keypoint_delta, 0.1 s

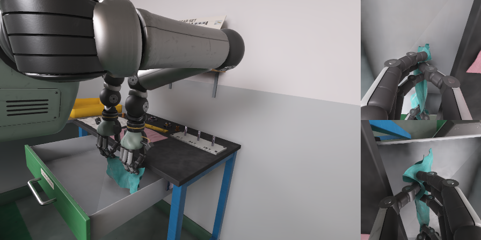R -131 358 608, 0 100 0, -64 0 -77, 1, tips 0 -10 145, 23 1 145, 0 9 148, -23 -2 145. L -255 358 706, -1 100 1, 65 0 76, 0, tips 0 5 145, 23 2 144, 0 -11 148, -23 3 144. Base. Camera 1153, 3 25 97, 99 -11 0

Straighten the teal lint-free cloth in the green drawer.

R497514497496499497502499504t500513494i500498499m500490496r500498499 L495515497500499501500499501t500488493i500500500m500512496r500502499 B500500500
